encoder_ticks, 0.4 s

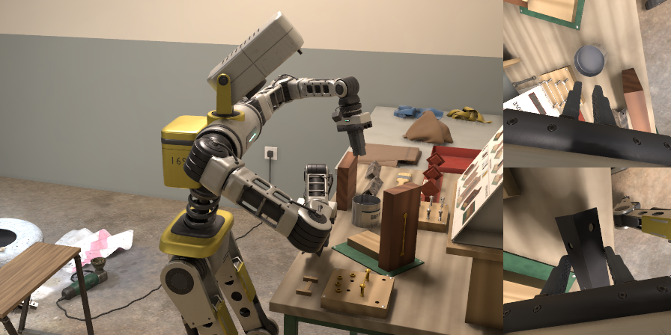R joints 64 16 -86 116 65 -92 12, 292 23 876, 0 11 -99, -100 7 1, 53. L joints 112 82 -98 122 96 -85 -90, 387 322 1054, 24 -12 -96, -73 63 -26, 18. Torso joints 426. Base. Camera 477 -1584 1667, -21 92 -33, 97 22 0
2775,2230,1070,3373,2787,1003,2181,53,3320,2981,938,3431,3142,1081,1023,18,426,0,0,2048

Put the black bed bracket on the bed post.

2698,2516,1273,3469,2938,1299,1896,43,3344,2929,903,3388,3284,1136,1467,18,426,0,0,2048
